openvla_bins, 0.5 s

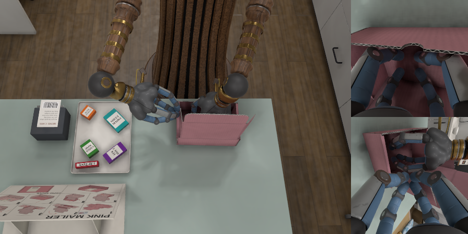R -7 -17 1141, 79 29 54, 38 45 -81, 8, tips 0 -14 179, 15 0 180, 0 13 179, -14 0 179. L 100 25 1273, -34 45 82, 70 -46 54, 36, tips 0 26 177, 29 0 179, 0 -30 179, -30 0 179. Base. Camera 2040, 4 -40 -92

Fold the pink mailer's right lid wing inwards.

96 137 119 128 128 128 11 128 128 128 128 128 128 128 128 128 128 128 128 128 128 128 128 128 128 78 128 130 129 128 128 128 128 128 128 128 128 128 128 128 128
